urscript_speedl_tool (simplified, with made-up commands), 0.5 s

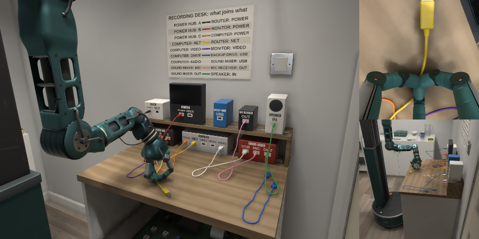R -92 428 755, 1 100 -1, -100 1 2, 0, tips 0 -6 137, 5 3 137, -5 3 137. Base. Camera 430, -1 26 97, 100 2 0

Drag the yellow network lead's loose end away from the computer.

speedl(in_tool([-0.015, 0.065, 0.000, -0.01, 0.02, -0.22]), a=5)
rq_move(243)
set_thumb([0.000, 0.000, 0.000])
set_index([0.000, 0.000, 0.000])
set_middle([0.000, 0.000, 0.000])
set_base([0.000, 0.000, 0.000])
